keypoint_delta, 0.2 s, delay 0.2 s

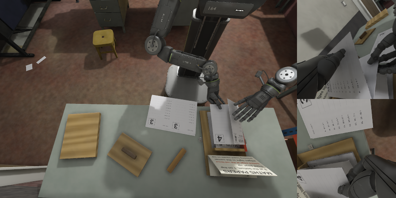R 322 663 247, 41 6 -91, -5 100 4, 0, tips 13 33 105, 18 43 105, 4 43 104, -11 41 102, -24 40 92. L 403 629 224, -24 95 -18, 74 30 60, 26, tips 47 -87 63, 22 -121 81, 3 -129 85, -15 -122 82, -33 -103 71. Base. Camera 1484, -4 91 41, 100 4 0

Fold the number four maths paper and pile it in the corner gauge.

R509534489500516500499516503t501513495i499496497m500499499r500498500 L474540487530502524519513520t501500500i500500501m500500499r499500500l500500500 B500500500
